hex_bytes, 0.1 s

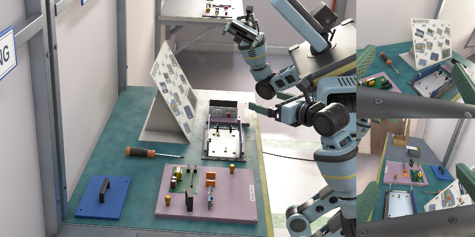R 245 562 1966, -25 7 -97, -88 -43 20, 110. L 265 568 1381, -65 8 75, 75 -2 66, 110. Base. Camera 877, 1 41 91, 100 -3 0

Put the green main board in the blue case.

7E08087E37EC7C38B40007E7790893800800800000800800800
